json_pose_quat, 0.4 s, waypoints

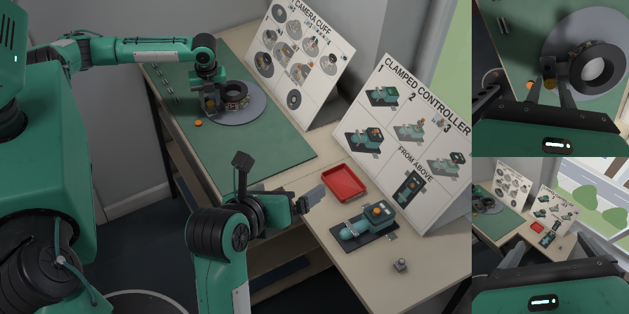R 498 -174 1315, 70 54 -48, 72 -56 42, 110. L 475 503 925, 0 0 -100, 100 -10 0, 35. Base. Camera 310 -667 2023, 13 64 -76, 97 -25 -4
{"right": {"position": [0.498, -0.174, 1.315], "rotation": [0.041, -0.720, -0.468, -0.511], "gripper": 0.110}, "left": {"position": [0.475, 0.503, 0.925], "rotation": [0.000, 0.740, 0.673, 0.001], "gripper": 0.035}, "base": [0.000, 0.000, 0.000]}

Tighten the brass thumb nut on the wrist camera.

{"left": {"rotation": [0.000, 0.739, 0.673, 0.000], "gripper": 0.012}}
